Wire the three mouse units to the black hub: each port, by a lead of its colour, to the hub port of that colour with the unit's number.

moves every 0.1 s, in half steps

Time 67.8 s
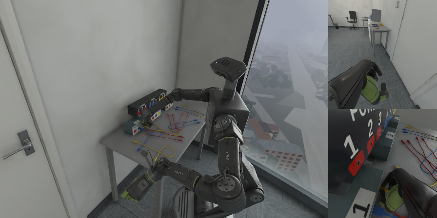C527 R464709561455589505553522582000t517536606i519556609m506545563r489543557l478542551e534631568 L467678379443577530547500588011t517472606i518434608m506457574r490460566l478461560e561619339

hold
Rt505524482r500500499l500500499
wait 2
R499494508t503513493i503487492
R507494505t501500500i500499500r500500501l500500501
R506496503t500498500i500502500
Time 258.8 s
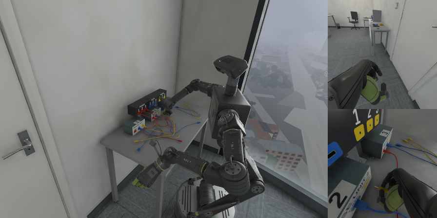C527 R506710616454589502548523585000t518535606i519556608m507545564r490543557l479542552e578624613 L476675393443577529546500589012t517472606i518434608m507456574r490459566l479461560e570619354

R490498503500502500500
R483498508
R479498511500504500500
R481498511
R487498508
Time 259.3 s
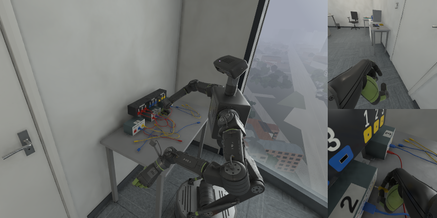C527 R501710618454589503550523584000t518535606i519556608m507545564r490543557l479542552e574625611 L476675393443577529546500589012t517472606i518434608m507456574r490459566l479461560e570619354

R491496505
R493496505
hold
R498496502
hold
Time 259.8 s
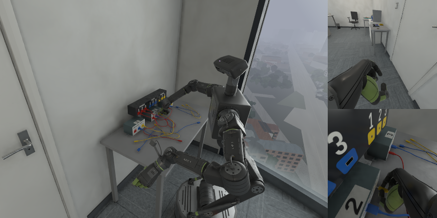C527 R499710619454589503550523584000t518535606i519556608m507545564r490543557l479542552e573625611 L476675393443577529546500589012t517472606i518434608m507456574r490459566l479461560e571619354

Rt501504498
Rt501505498i501495497
Rt501506498i501494497m500500499
Rt501509496i501492495
Rt502516491i503485490m500500501
Rt503524484i505479484m500500501
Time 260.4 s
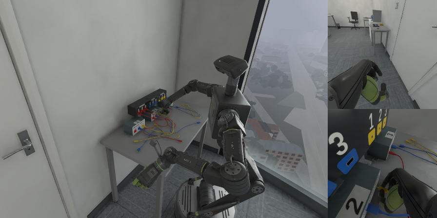C527 R499710619454589503550523584000t518536606i519556608m507545563r490543557l479542552e573625611 L476675393443577529546500589012t517472606i518434608m507456574r490459566l479461560e570619354

R498498502500502500500t504524483i506478483
R497498505t504525483i506477482m500500499
R493496507500502500500r500500499l500500499
R491496507500502500500
R487496510
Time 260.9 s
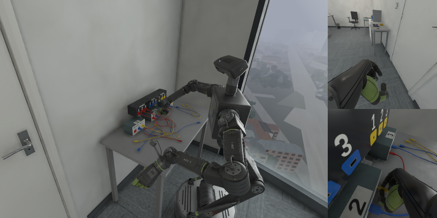C527 R498709619455589504551522583000t518536606i519556608m507545563r490543556l478542551e571625610 L476675393443577529546500589012t517472606i518434608m507456574r490459566l479461560e570619354

R485496510
R485496510
R487494508
hold
hold
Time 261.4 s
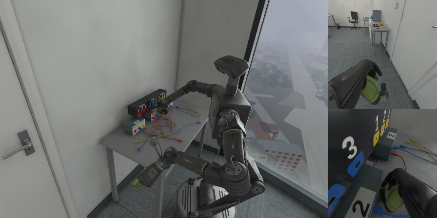C527 R497709620455589504551522583000t517537606i518556609m507545563r490543556l478542551e570625609 L476675393443577529546500589012t517472606i518434608m507456574r490459566l479461560e570619354

R497496505t504519488i505481487
R503498504t501507496i501493496
Rt500499500i500501500
R502498502t500497500i500503500
R506498499t500495501i499505500
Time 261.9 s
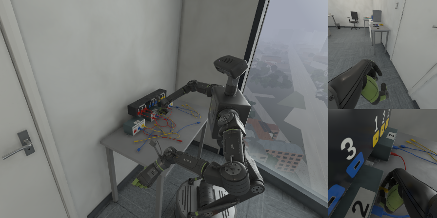C527 R497709620454589504551522583002t517534606i518558609m507545563r490543556l478542551e571625610 L476675393443577529546500589012t517472606i518434608m507456574r490459566l479461560e571619354

R511500494500498500500t500492501i499509499m500499505r500500503l500499504
R519502491500496500500i499507499m500498507r500499504l500499503
R525500489500496500500t501498499i500503499m500498508r500498507l501498506e511488507
R523500489500496500500t500501499m500500506r500499504l500500503e513490506
R515498490500496500500i500499500m500501504r499501503l500500503
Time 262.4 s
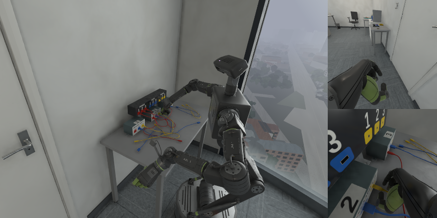C527 R502710618454589503548522585009t517529606i518564607m507543572r490541562l478540557e574624611 L476675393443577529546500589012t517472606i518434608m507456574r490459566l479461560e571619354

R509500495t500501500r500500502l500500502
Rr500500502
hold
Rr500499501l500500501
Rm500500501r500499501
hold
Rr500500501l501499501
Rr500500501
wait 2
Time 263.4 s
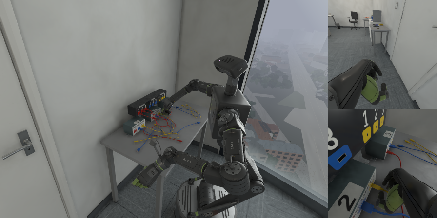C527 R502710617454589502548522585009t517530606i518564608m507544574r490540566l479539560e575624612 L476675393443577529546500589012t517472606i518434608m507456574r490459566l479461560e570619354

R508496497t500498500i500501500
R515492494
R526480486
R536466481502500500500
R534438481504500497500
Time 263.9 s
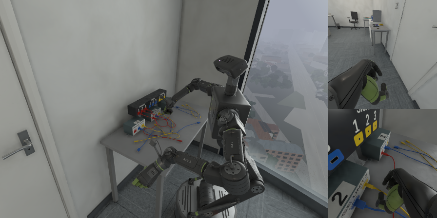C527 R509704614455589503548521585011t517528606i518565608m507544574r490540566l479539560e579622614 L476675393443577529546500589012t517472606i518434608m507456574r490459566l479461560e570619354

R528414484507500495500
R524402485509500495500
R520402481507498495500
R507408465507494495500
R493422448507490495500
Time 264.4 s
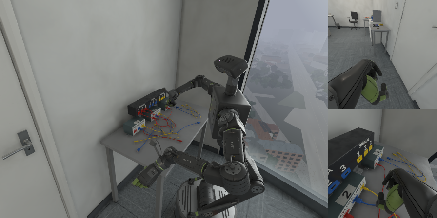C527 R513679608458590509546512588011t517528606i518565608m507544574r490540566l479539560e586615616 L476675393443577529546500589012t517472606i518434608m507456574r490459566l479461560e570619354

R470450429506484497500e450484489
R455478419506478497500
R448492414504476497500
R446498415502476498500
R446500415502476500500
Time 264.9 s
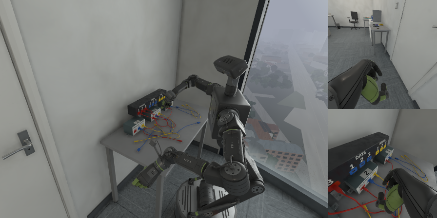C527 R501675585459591504527508596011t517528606i518565608m507544574r490540566l479539560e569613610 L476675393443577529546500589012t517472606i518434608m507456574r490459566l479461560e570619354

R448498414502476500500
R448498416502476500500
R448498416502476500500
R448498416502478500500
R448498416502476502500
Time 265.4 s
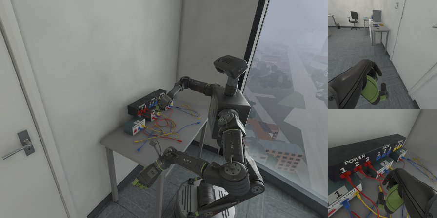C527 R487675561459591498505505600011t517528606i518565608m507544574r490540566l479539560e551614597 L476675393443577529546500589012t517472606i518434608m507456574r490459566l479461560e571619354

R446498417502476502500
R448498416502476500500
R448498416502476500500
R448498416502476502500
R448498416502476502500
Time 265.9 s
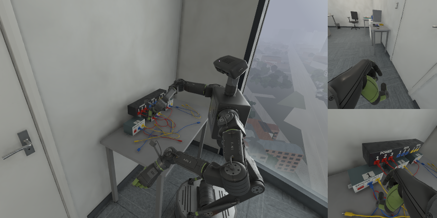C527 R473675536460591491482502598011t517528606i518565608m507544574r490540566l479539560e537615580 L476676393443577529546500589012t517472606i518434608m507456574r490459566l479461560e571619354

R448498416502478502500
R448498418502478502500
R451504422502478502500
R462526441502482502500
R477550463500488502500
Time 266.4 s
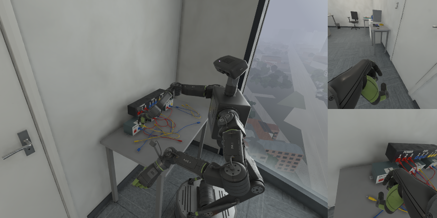C527 R461679516462592486465500593011t517528606i518565608m507544574r490540566l479539560e529617562 L476676392443577529546500589012t517472606i518434608m507456574r490459566l479461560e571619354

R490564483
R500568498
R502568502
R504568501
R504564501
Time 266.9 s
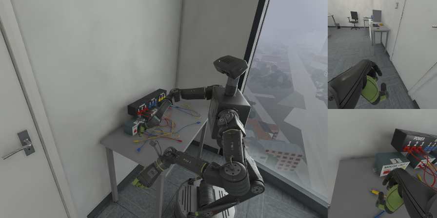C527 R460698514462591485463500593011t517528606i518565608m507544574r490540566l479539560e529628556 L476675393443577529546500589012t517472606i518434608m507456574r490459566l479461560e571619354

R502556502
R502538502
R502522502500498500500
R502508502
hold
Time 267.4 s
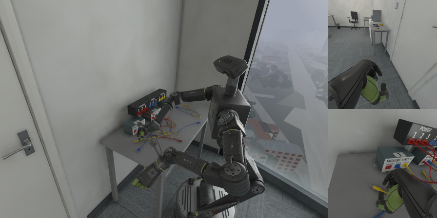C527 R460706514462591485463500593011t517528606i518565608m507544574r490540566l479539560e530633554 L476675393443577529546500589012t517472606i518434608m507456574r490459566l479461560e571619354

hold
R502498502
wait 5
R503498504
hold
hold
hold
R496504503t500502499i500498499
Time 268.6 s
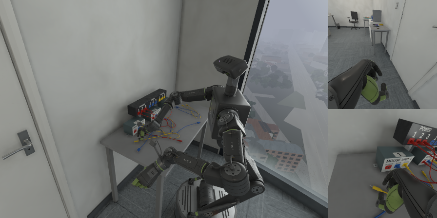C527 R460706514462591485463500593011t517528606i518565608m507544574r490540566l479539560e530633554 L476675393443577529546500589012t517472606i518434608m507456574r490459566l479461560e571619354

R488512504500502502500t500505498i500496498m500500498r500500498l500501498
R478524505t500502499i500498499m499500500r500500499l500500499
R475532508500502500500t500504499i500496499m500500498r500500498l500500498
R483534506500502500500t500498501i500502501m500500501r500500501l500500501
R492530503l500500501
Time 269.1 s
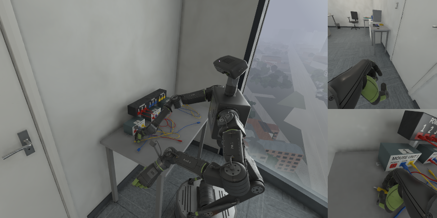C527 R454714515462591486464500593007t517531605i518563607m506543573r490540565l479539559e530638548 L476676393443577529546500589012t517472606i518434608m507456574r490459566l479461560e571619354

R500520502
R502510502
R502504502
Rt500500501
hold
Ri499500501
Rt500504502i500496501
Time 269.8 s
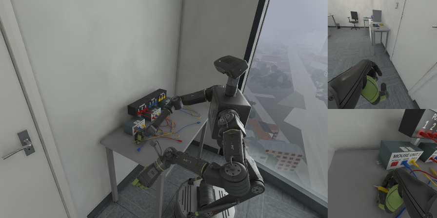C527 R454716515461591486464499593009t518530605i518564607m506544574r490540566l479539559e531640546 L476675393443577529546500589012t517472606i518434608m507456574r490459566l479461560e570619354

Rt500504501
Ri501495500
Rt499502500i500495500
R504502501i500495500
Rt499502500i500495500
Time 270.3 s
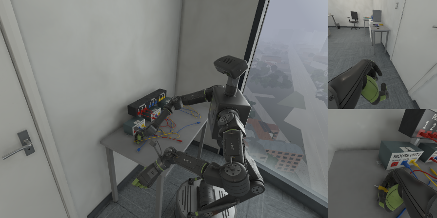C527 R454716515461591486464499593001t518534606i518558608m506544574r490540566l479539559e531640546 L476676393443577529546500589012t517472606i518434608m507456574r490459566l479461560e570619354

Rt499499500i500499500
Rt500502498i501497498m500500498r500500499l500500499
Rt500506497i501495497m500500497r500500497l501500497
Rt500507496i501494496m500500497
Rt500508497i501493497m500500497r500500497
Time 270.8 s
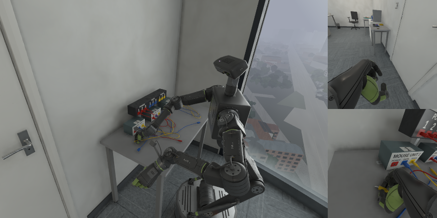C527 R454716515461591486464499593000t518535605i519556607m507544572r490540563l479539557e531640546 L476675393443577529546500589012t517472606i518434608m507456574r490459566l479461560e571619354

Rm500500497r500500497l501500498
Rm500500497l500500498
Ri501493497m500500497r500500497l500500498
Rm500500497r500500497l500500498
R502496502
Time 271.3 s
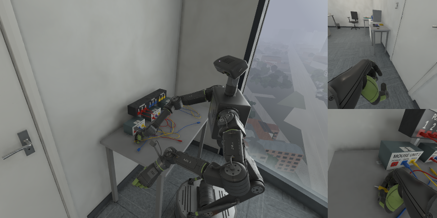C527 R454716515461591486464499593000t518536605i519556607m507544567r491540560l479539554e531640546 L476675393443577529546500589012t517472606i518434608m507456574r490459566l479461560e571619354

R504490501m500500497r500501498l500501498
R510470503498500502500t501506497i501494497m500500497r499501498
R517450504499500504500t501503498i501496498l500501498
R533430502497500508500t501503499i501497499m500501499r499501499l500501499
R548416495496500513500r500502499l500501499
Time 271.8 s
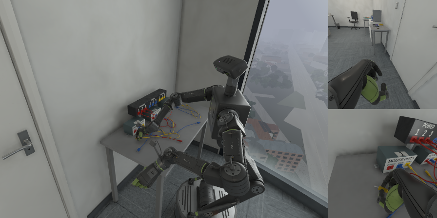C527 R458707515458590485464499593000t518535606i519556608m507544563r490541557l478541552e530634554 L476676393443577529546500589012t517472606i518434608m507456574r490459566l479461560e571619354

R556410494494500515500t500505498i500496498
R556410496494500515500i500494497
R556410496494500515500t501507497i501494496m500500499l500501500
R556412498494502515500i502493496
R558416512496504515500t501508496
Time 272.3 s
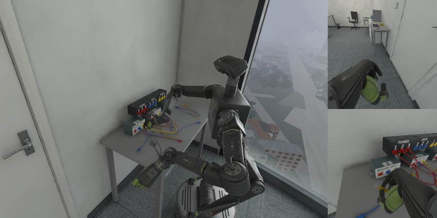C527 R472682515446582480465500594000t518535606i519556608m507545563r490543556l478542551e532622568 L476675393443577529546500589012t517472606i518434608m507456574r490459566l479461560e571619354

R560422526498506512500t501509496i502492496e513444539
R561438548497510506500i501492496e516428540
R558456569498516502500e524434545
R554478583500518498500e533462552
R547490592501520496500e540484557
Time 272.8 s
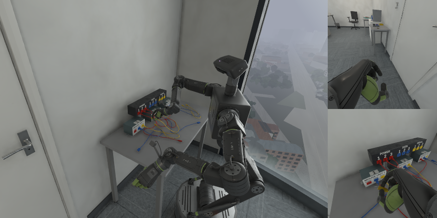C527 R487668530440578484475500597000t518536606i521556608m507545562r490543556l478542551e538608581 L476676393443577529546500589012t517472606i518434608m507456574r490459566l479461560e570619354

R541496595501520494500t501507497i500492496r500501499e547494562
R541504595501520492500t501506497i500493496e551498560
R541504595501522492500t500503498i499496497
R541502593501522494500m500500501r500500501
R539500594501520494500i500496498r500499501l501499500
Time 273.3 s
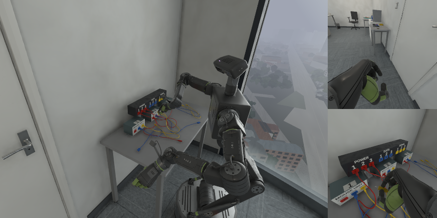C527 R497669556443582497494500600000t518535606i519555608m507545563r490543556l478542551e552607598 L476676393443577529546500589012t517472606i518434608m507456574r490459566l479461560e571619354

R539502595501520494500t501504498l501499501
R541504595499520494500
R541504595499520494500
R539502595499520492500
R539502594499520492500
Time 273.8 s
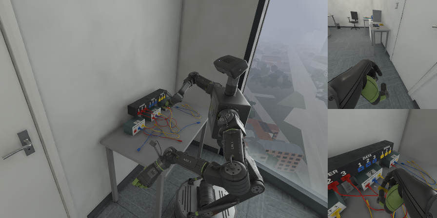C527 R507670583448585506513500599000t519535606i519555608m507545563r490542557l479541552e571607611 L476675393443577529546500589012t517472606i518434608m507456574r490459566l479461560e571619354

R541502593499520494500
R541502593499520494500
R539502594499520494500
R539500594499520494500
R539500594499520494500
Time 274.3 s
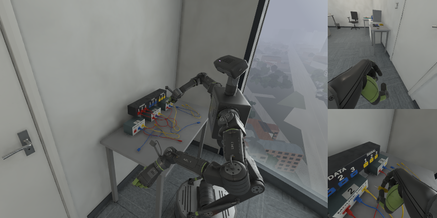C527 R517671609456588514531500595000t519535606i519555608m507545563r490542557l479541552e591610617 L476675393443577529546500589012t517472606i518434608m507456574r490459566l479461560e570619354

R539502594497520494500
R537504594497520494500
R531506591499518494500
R511512579499514496500m500500501
R489520568500510498500t501504499
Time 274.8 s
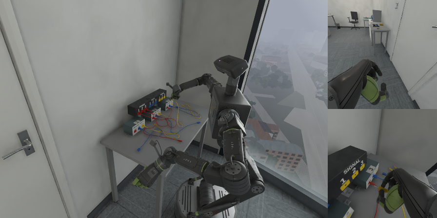C527 R524674634463591519547500589000t519535606i519555608m507545564r490542557l479541552e601611619 L476675393443577529546501589012t517472606i518434608m507456574r490459566l479461560e570619354

R473524552
R465524537500502500500t501506498i501495497e455494494
R464522529i501494497m500500499l500501499e455494494
R467518525t501507496i501493496r499501499e461498495
R478514517t501508496e471502496
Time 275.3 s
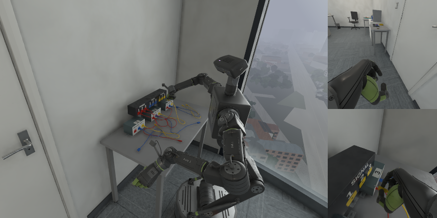C527 R514680645464591520549500587000t519535606i520555608m507545564r490543557l478542551e591611617 L476676393443577529546500589012t517472606i518434608m507456574r490459566l479461560e570619354

R488506512t500507497e481498497
Rt500504498i500496497
Ri500496498
Rr500499501l500499501
Rm500500501
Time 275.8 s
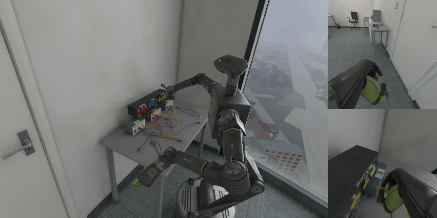C527 R513682647464591520549500587000t519535606i519556608m507545563r489543556l478542551e588611617 L476675393443577529546500589012t517472606i518434608m507456574r490459566l479461560e570619354

hold
hold
R502498498
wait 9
R496498503
R489500506
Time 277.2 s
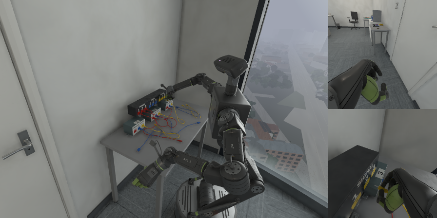C527 R512682647464591520549500587000t519535606i519556608m507545564r490542557l478541552e588611617 L476675393443577529546500589012t517472606i518434608m507456574r490459566l479461560e570619354

R481502509
R479502511
R481500511
R487500508
R491498505
